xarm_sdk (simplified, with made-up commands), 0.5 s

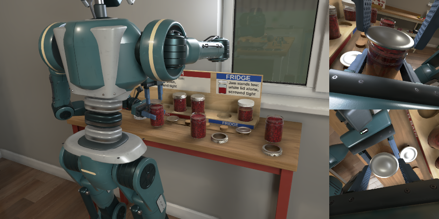R 351 20 132, -1 0 -100, 94 -33 -1, 64. L 344 0 63, -10 -98 -18, -99 10 -1, 67. Base. Camera -656 -590 531, 82 45 -36, 47 -88 -5
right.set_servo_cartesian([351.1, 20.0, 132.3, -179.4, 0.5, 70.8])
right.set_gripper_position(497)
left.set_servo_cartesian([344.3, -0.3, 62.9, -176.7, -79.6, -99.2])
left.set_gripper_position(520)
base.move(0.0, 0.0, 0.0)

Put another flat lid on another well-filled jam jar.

right.set_servo_cartesian([345.5, 9.0, 117.8, -179.5, 1.0, 70.8])
right.set_gripper_position(475)
left.set_servo_cartesian([344.2, -0.4, 63.8, -176.6, -79.7, -99.3])
left.set_gripper_position(444)
